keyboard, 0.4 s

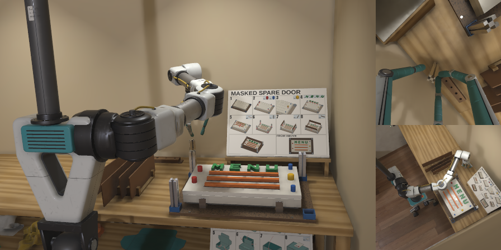R -4 452 1608, -4 99 16, -98 0 -20, 24, tips 0 -42 200, 6 3 199, -6 3 199. Base. Camera 609, -2 25 97, 100 6 0

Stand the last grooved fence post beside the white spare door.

> a15 f14 w26 q1 x1
